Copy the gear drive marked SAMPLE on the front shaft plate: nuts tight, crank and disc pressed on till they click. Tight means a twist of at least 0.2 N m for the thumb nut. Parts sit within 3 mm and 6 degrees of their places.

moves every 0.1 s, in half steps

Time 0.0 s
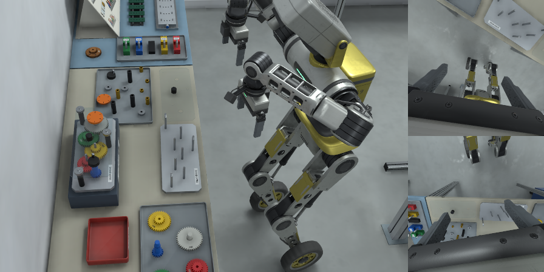C549 R536769580500600500536500407110e540728651 L547770504500600500464500593110e605727463

hold
R500494500 L500494500
R500482500e500482500 L500482500e500482500
R500464500e500464500 L500464500e500464500
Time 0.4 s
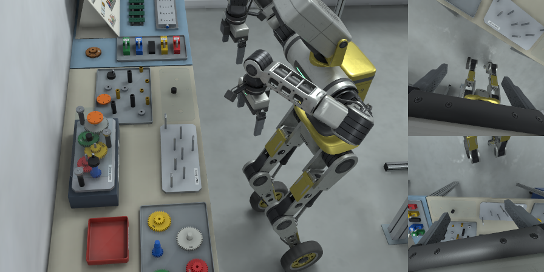C549 R536767580500600500536500407110e540727651 L547768504500600500464500593110e605726463

R500452500e500454500 L500452500e500454500
R500448500e501454498 L500448500e499454502
R500452500e501456498 L500450500e499456502
R500458500e500458500 L500456500e500458500
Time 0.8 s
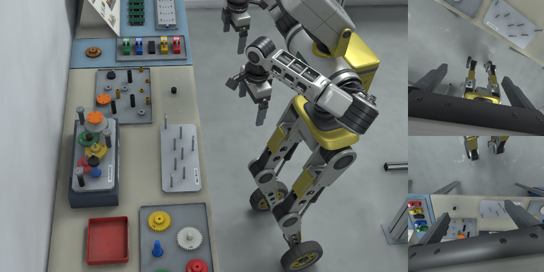C549 R536755580500600500536500407110e540717650 L547756504500600500464500593110e605716464

R500466500e499460502 L500466500e501460498
R500478500e498468503 L500480500e499468497
hold
hold
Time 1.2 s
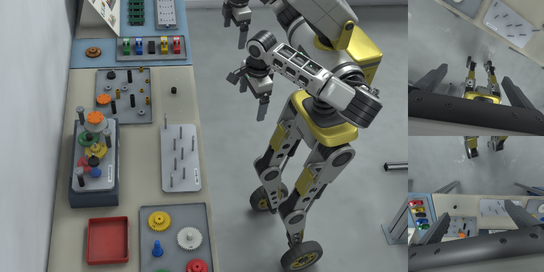C549 R536752580500600500536500407110e540710651 L547753504500600500464500593110e605709463

hold
hold
hold
R493512512500508500460 L509508489500494500500
R486524526500518500460 L522520473500488500500
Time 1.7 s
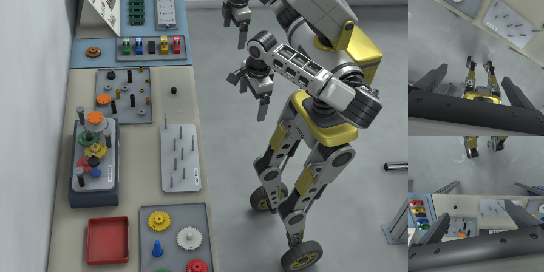C549 R536752581500600500534500406110e540711652 L547753503500600500462500593110e606710462

R480538539500526500460 L535534456500478500500
R475548548500534500460 L547542444500472500500
R470554555500538500462 L554550433500468500500e570538457
R469554556500538500500 L559556429500464500500
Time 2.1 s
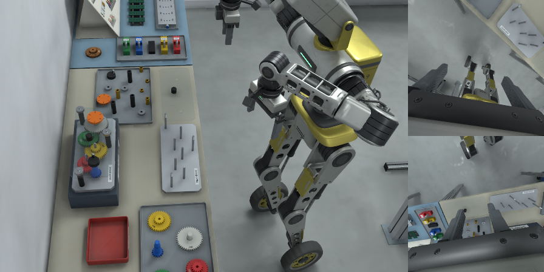C549 R530762591500600499511499401032e540719661 L557762492500600500445500584110e617717454

R469554556502538501500e514542549 L562558428500462500500
R469554556502538501500e516542546 L561558425500464500500
R468554555500538500500e517548544 L561556425498464499500
R468554555500538500500 L560556427498462499500
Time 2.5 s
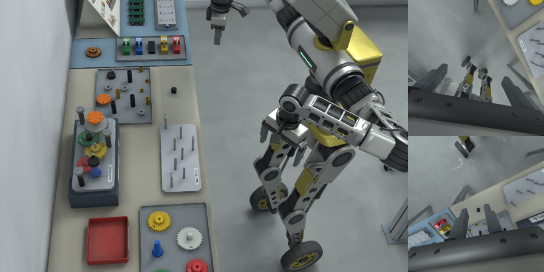C549 R524774603500600500483500401032e544729672 L570775476499600500425499566110e635731446

R468554558502538501500 L560558427498462499500
R469554556502538501500 L559558426500464500500
R469554556500538500500 L555552431501468498500
R469554556500538500500 L549544441499472497500
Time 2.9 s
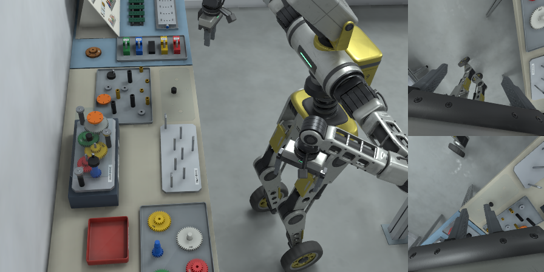C549 R517786615500600500456500410032e548741679 L582787460499600501410499544110e650752444

R469554556502538501500 L538532455498478499500
R469554556502538501500 L525522468498484499500
R469554556500538500500 L511512483
R468556558500538500500 L503504495498498499500
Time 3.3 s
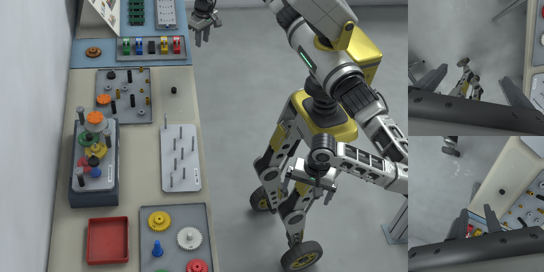C549 R511797627500600500432500426032e554751684 L588792453500600500405499532110e656760446

R466554557500538500500
R468554555502538501500 L500498500
R469554556502538501500
R469554556500538500500
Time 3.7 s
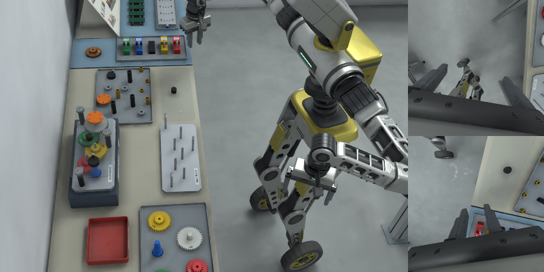C549 R504808638500600500416500445032e558756687 L588792453500600500405500532110e656760446

R469554556500538500500
R469554556502536501500
R469552554501536503500
R471550550499534502500
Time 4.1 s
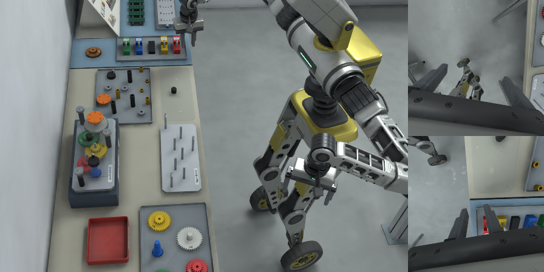C549 R497821651500600500403500474032e559758687 L588792453500600500405500532110e656760446

R477540540500528500500
R485526528502520501500
R491512514
hold
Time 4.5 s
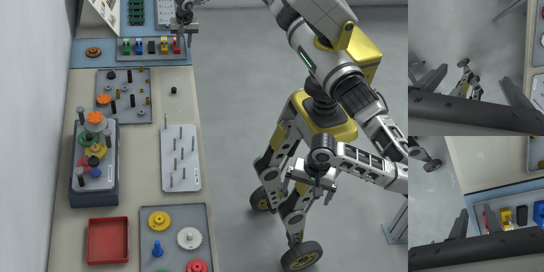C549 R494827658500600500401500489032e558758687 L588792453500600500405500532110e656760446

R500500500500500500500
hold
B501500500
B508500500
B521500500
B536500501
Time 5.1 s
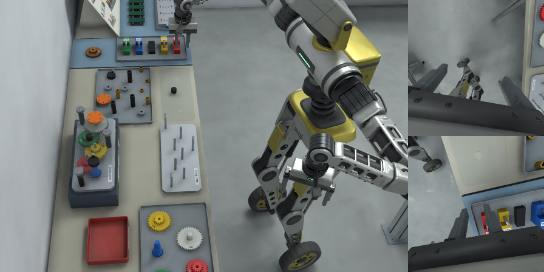C549 R491827657500600500401500489032e555758686 L585792452499600500405499532110e652760445

B548500501
L497502498 B556500501
B560500500
B558500500
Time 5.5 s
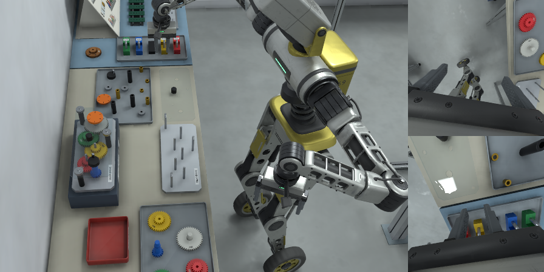C549 R469827648500600500401500489032e533758677 L563792444500600500405500532110e631760436

B552500501
B542500501
B529500500
B514500500
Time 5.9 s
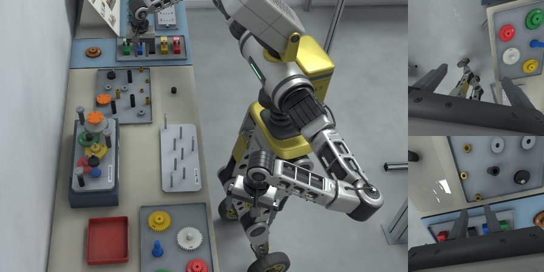C549 R451827641500600500401500489032e515758670 L545792437500600500405500532110e614760430

hold
hold
hold
hold
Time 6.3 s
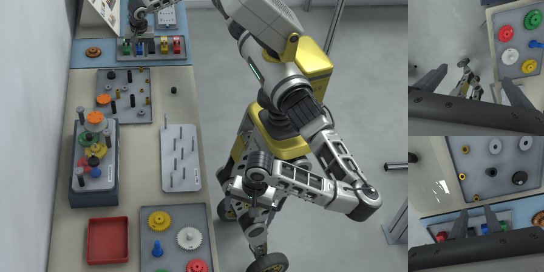C549 R451827641500600500401500489032e515758670 L546792437500600500405500532110e614760429

hold
hold
R500516500
R499534502
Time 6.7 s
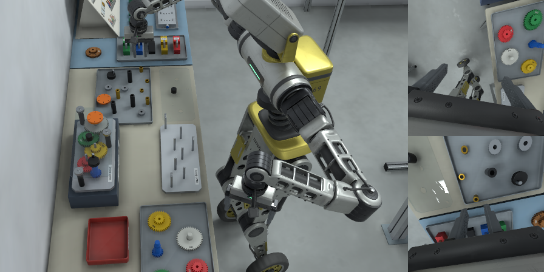C549 R450828641500600500401500489032e514758670 L545792437500600500405500532110e613760429

R499546502
R501548503
R501544503
R499536502
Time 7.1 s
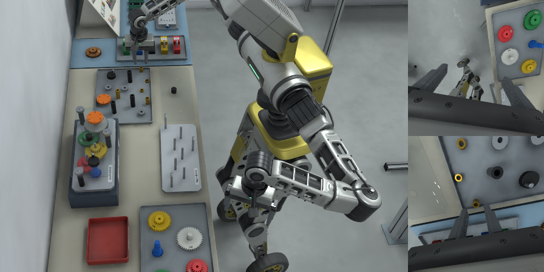C549 R450838641500600500401500489032e512757668 L545792437500600500405500532110e613760429

R500522500
Re502506501
hold
hold
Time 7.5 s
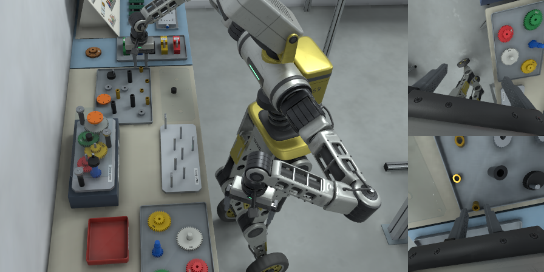C549 R450841641500600500401500489032e511758668 L545792437500600500405500532110e613761429

hold
hold
R499516497
R500530496
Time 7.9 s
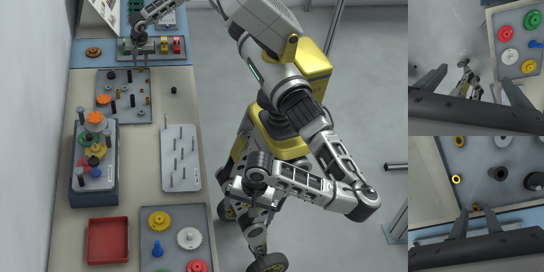C549 R450842641500600500401500489032e510757668 L545792437500600500405500532110e613761429

R502534497500502500500
R500526500
R502514501
hold
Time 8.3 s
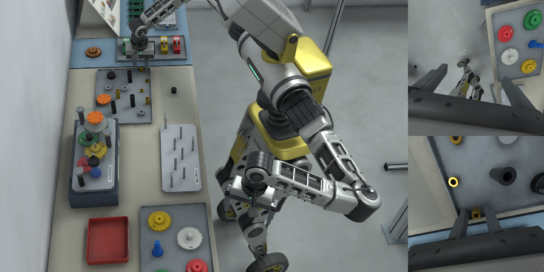C549 R450847640500600500401500489032e508757666 L545792437500600500405500532110e613761429

R500502500
hold
R500500500500500500468
hold
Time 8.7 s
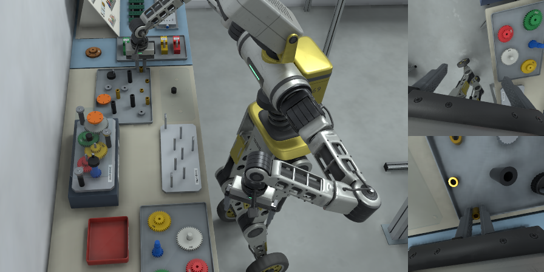C549 R451848640500600500401500489015e508757666 L545792437500600500405500532110e613761429

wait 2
R500498500
R501484498e508506505
R502466494e515508510
R507450481
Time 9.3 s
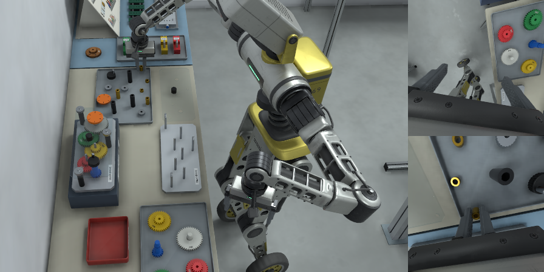C549 R451844640500600500401500490015e510758667 L545792437500600500405500532110e613761429

R515440462
R525444438
R534454420
R538464410
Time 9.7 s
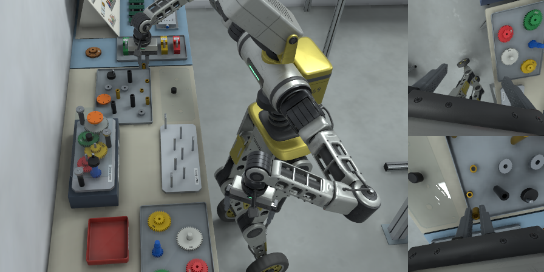C549 R456833628499600500401499489015e512758669 L545792437500600500405500532110e613761429

R538472406498498499500
R539474404
R540474402e459490474 Le502500501
R539474404
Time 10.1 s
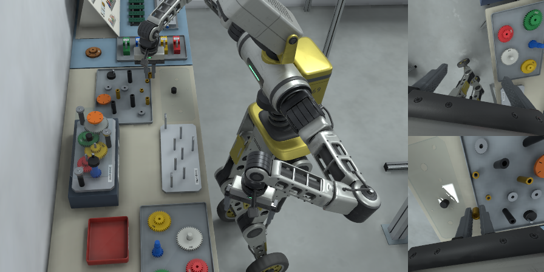C549 R464826607499600500401499489015e505755664 L545792437500600500405500532110e613761429

R541476405
R539474404
R539474404
R539474404
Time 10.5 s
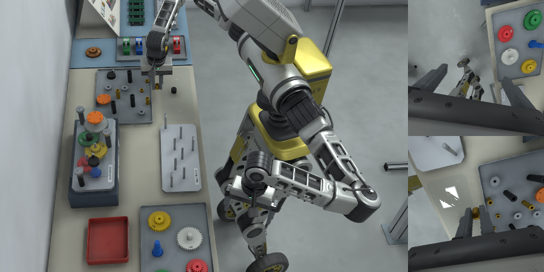C549 R472821587500600500401500489015e493751654 L545792437500600500405500532110e613761429

R539476404
R539478404
R539480404
R540488402500498500500
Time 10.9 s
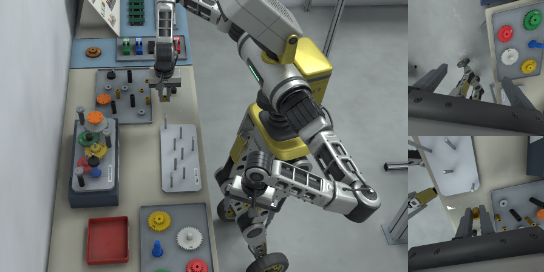C549 R481816566500600500401500489015e481747637 L545792437500600500405500532110e613761429

R540498402
R540508402e467492392
R540514402498500499500e476496388
R540516402e485502389
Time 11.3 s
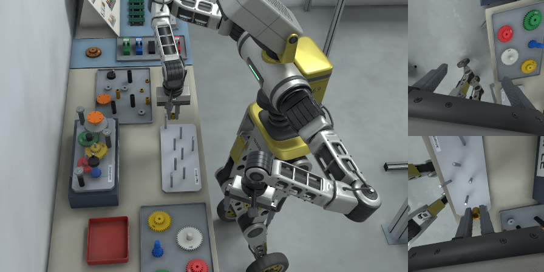C549 R489817545500600501401500488015e473745613 L545792437500600500405500532110e613760429

R538520406
R532526419
R526534436
R516536460
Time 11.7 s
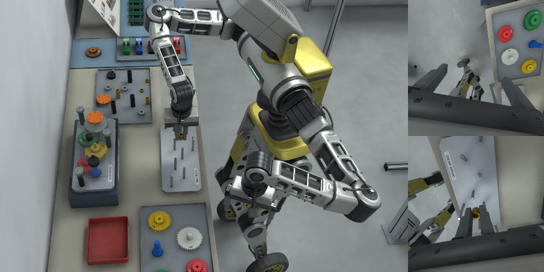C549 R496822529500600500401500488015e473749593 L545792436500600500405500532110e613761429

R507532481
R503518495
R498506499
hold
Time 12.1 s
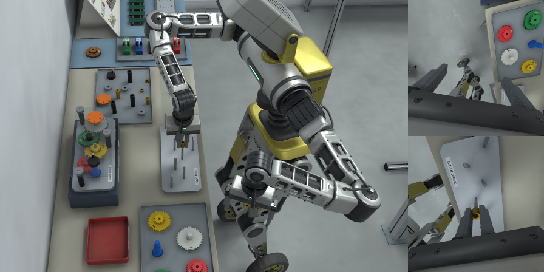C549 R497827525500600500401500488015e473751590 L545792437500600500405500532110e613761429

hold
R502506501
R502514501
R502520501
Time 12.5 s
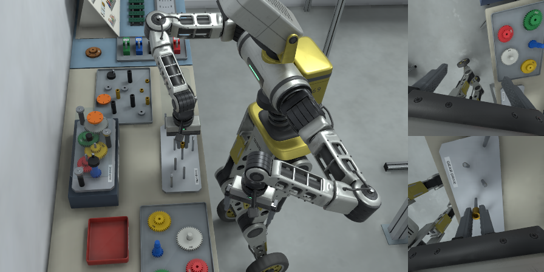C549 R497829525500600500401500488015e473752589 L545792437500600500405500532110e613761429

R500524500
R500534500
R500546500
R500552500
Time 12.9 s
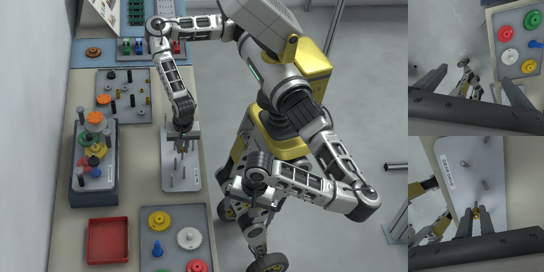C549 R497835525500600500401500488015e473756588 L545792437500600500405500532110e613761429

R500550500
R500538500
R500526500
hold
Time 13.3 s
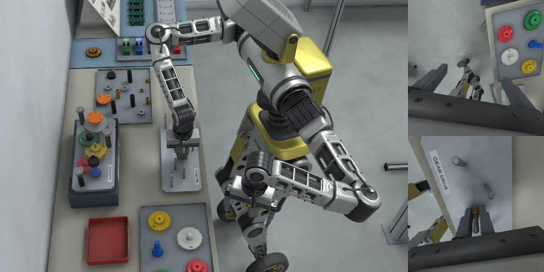C549 R497845525500600500401500488015e473761587 L545792437500600500405500532110e613761429

R500504500
hold
hold
R500500500500500500517
hold
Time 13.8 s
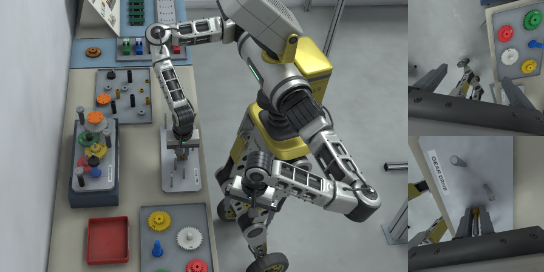C549 R497845525500600500401500488026e473762587 L545792437500600500405500532110e613761429

hold
hold
R500490500
R500476500
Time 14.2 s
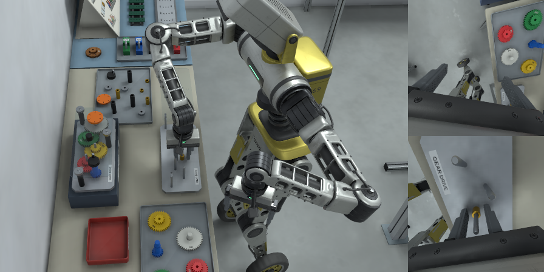C549 R497844525500600500401500488032e473761587 L545792437500600500405500532110e613761429

R499460502
R498444503e499460509
R494432513
R486422526
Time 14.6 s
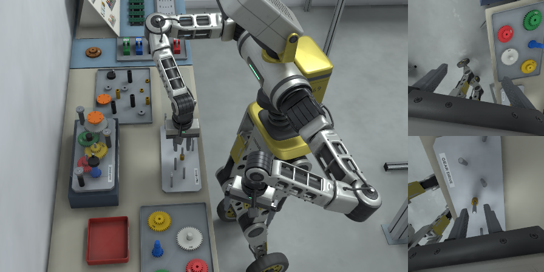C549 R497833526500600500401500488032e473754590 L545792436500600500405500532110e613760429

R475430548
R462452571
R455474587
R451484592
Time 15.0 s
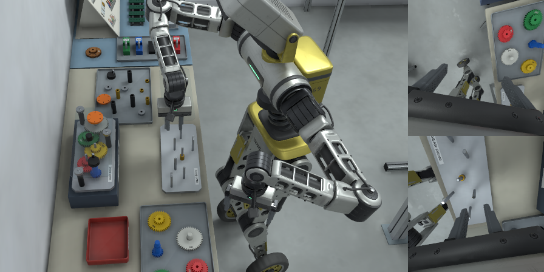C549 R489822540500600499401500488032e472747608 L545792437500600500405500532110e613760429

R451488592
R451488592
R450496591e532496596
R452510591
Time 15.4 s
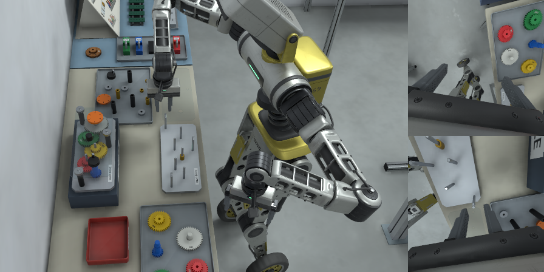C549 R478820562500600499401500488032e478747630 L545792437500600500405500532110e613760429

R453522589
R455532587
R454540584
R454544584
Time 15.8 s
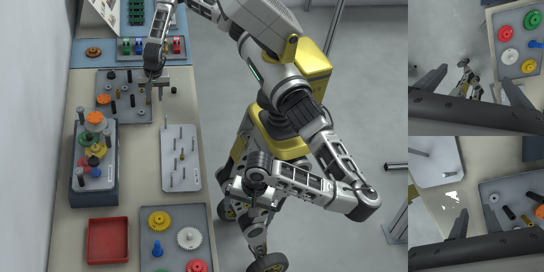C549 R468827581500600499401500488032e486751646 L545792437500600500405500532110e613761429

R458542578
R465542567
R474538550
R484532530
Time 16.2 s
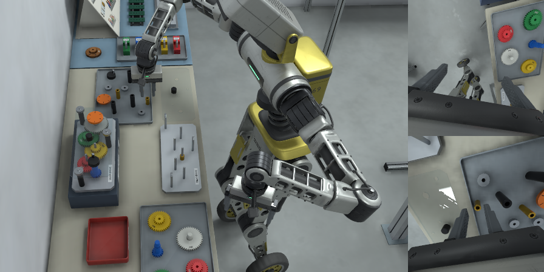C549 R461836594500600500401500488032e492756654 L545792437500600500405500532110e613761429

R491522514
hold
R500502500
Re498494496
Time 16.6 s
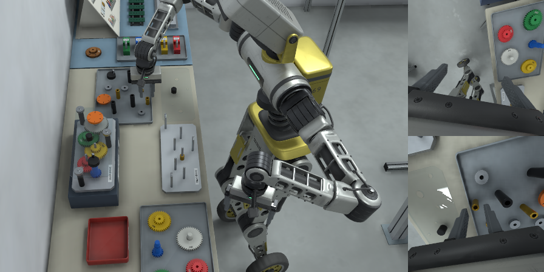C549 R461838595500600500401500488032e492756654 L545792437500600500405500532110e613760429

hold
hold
hold
R500516500
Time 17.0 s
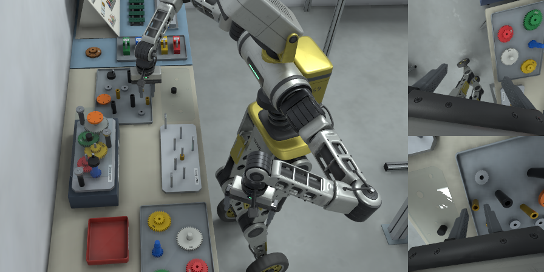C549 R461838595500600500401500488032e492756654 L545792437500600500405500532110e613760429

R503532499
R503536499
R500528500
R500514500
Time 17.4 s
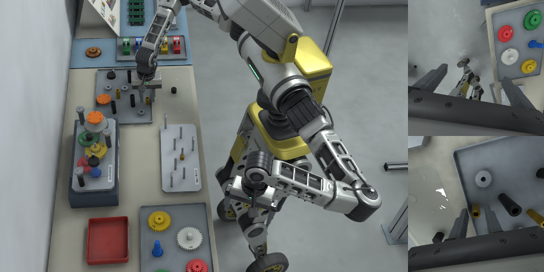C549 R461845595500600500401500488032e491758652 L545792437500600500405500532110e613760429

R500504500
hold
hold
R500500500500498500468
hold
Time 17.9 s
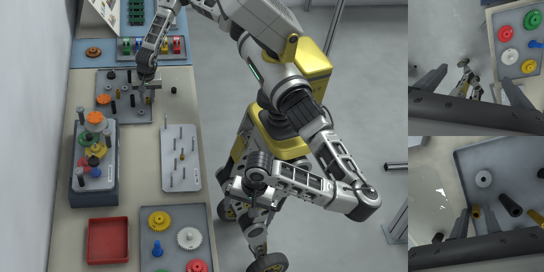C549 R461845595500600500401500487015e491758652 L545792437500600500405500532110e613760429

R500500500500500500500
hold
R501492498
R501476498
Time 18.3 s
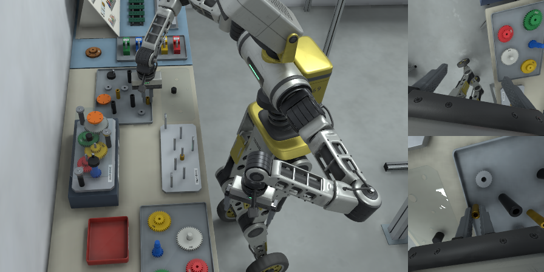C549 R461845595500600500401500487015e491758652 L545792437500600500405500532110e613760429

R502454494
R506436487
R514426474
R523424456e490468486
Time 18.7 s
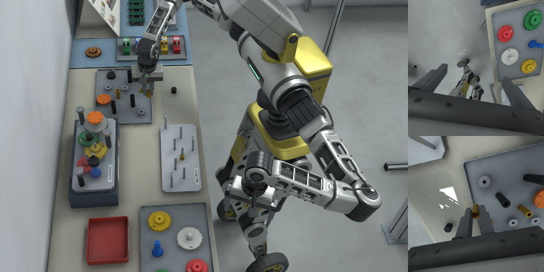C549 R463832592500600500401500487015e492755654 L545792437500600500405500532110e613760429

R531428439e478468472
R537438426e469472459
R540446421e465470447
R540448419e463472439
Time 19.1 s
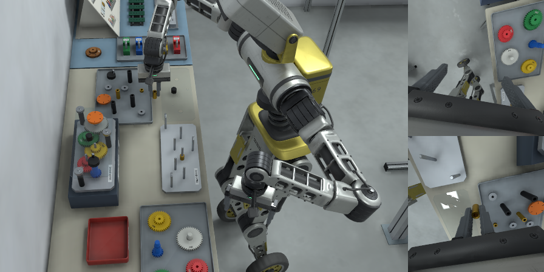C549 R470818577500600500401500487015e486748645 L545792437500600500405500532110e613761429

R541452417500498500500e464470433
R542460415e466470427
R543476413e468474416
R545498410
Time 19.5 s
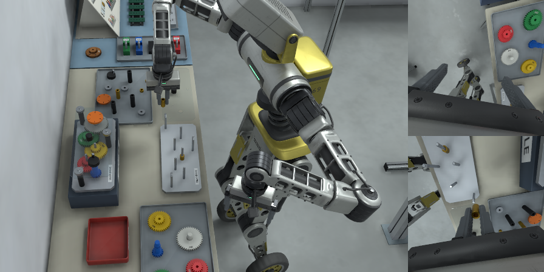C549 R480810556499600501401499486015e479742629 L545792437500600500405500532110e613760429

R546516408
R545528413498498499500
R538538425
R527552446
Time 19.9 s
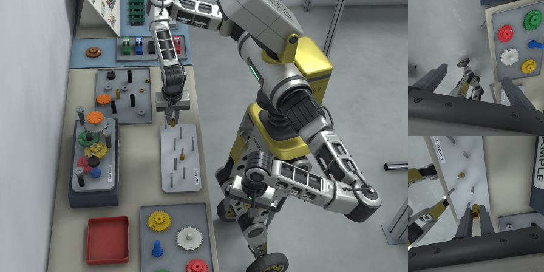C549 R489817539500600500401500486015e473743609 L545792436500600500405500532110e613760429

R516554467
R507544485
R502526497
R500512500
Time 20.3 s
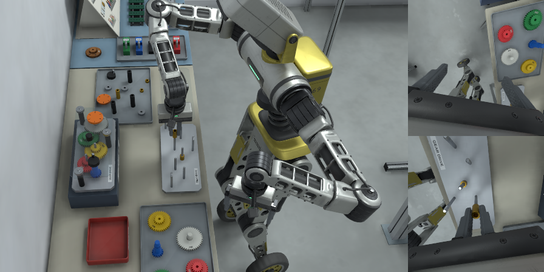C549 R490825536500600500401500486015e472748602 L545792437500600500405500532110e613760429

hold
hold
hold
R499506502
R499512502
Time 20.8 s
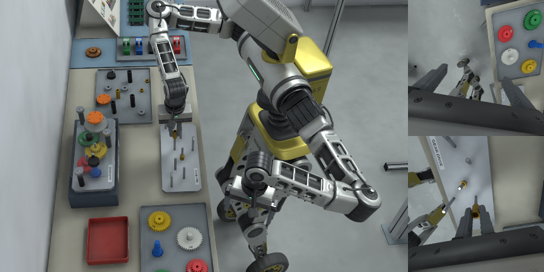C549 R490826536500600500401500486015e472749602 L545792437500600500405500532110e613760429

R500520500e500504493
R500524500
R500536500
R500546500
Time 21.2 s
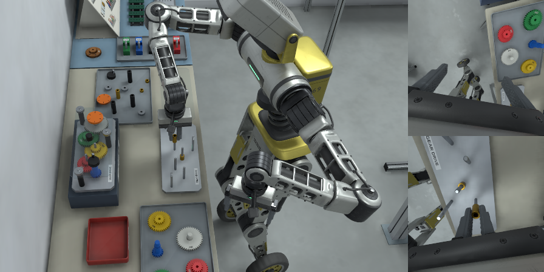C549 R490831536500600500401500486015e472751601 L545792436500600500405500532110e613760429

R500550500
R500548500
R500538500
R500524500
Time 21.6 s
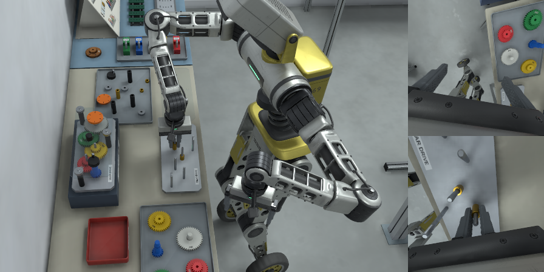C549 R490842536500600500401500486015e472757599 L545792437500600500405500532110e613760429

R500512500
hold
hold
hold
R500500500500500500517
